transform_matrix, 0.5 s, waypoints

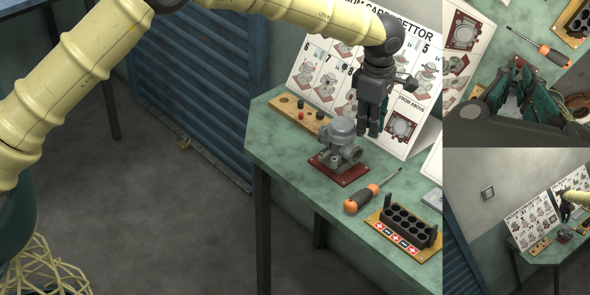R 910 -297 137, -1 1 -100, -87 -50 0, 14. Camera 175 -1190 1051, 29 70 -65, 90 -42 -5
matrix: 0.498 -0.867 -0.008 0.910 -0.867 -0.499 0.007 -0.297 -0.010 0.003 -1.000 0.137; gripper: 0.014

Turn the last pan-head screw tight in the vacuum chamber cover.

matrix: 0.999 0.051 -0.009 0.921 0.051 -0.999 0.001 -0.278 -0.009 -0.001 -1.000 0.135
